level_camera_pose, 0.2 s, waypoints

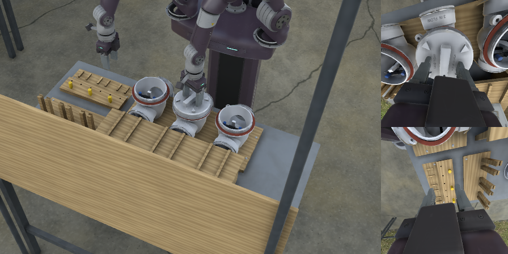R -285 1321 1484, 1 100 1, -41 1 -91, 50. L 46 1373 1340, -1 100 0, 68 1 -73, 64. Base. Camera 1559, 2 76 65, 100 -3 0
R429830621501600501459501409050 L512843585499600500568501427064 B500500500

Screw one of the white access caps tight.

L512839585499600500573501432064
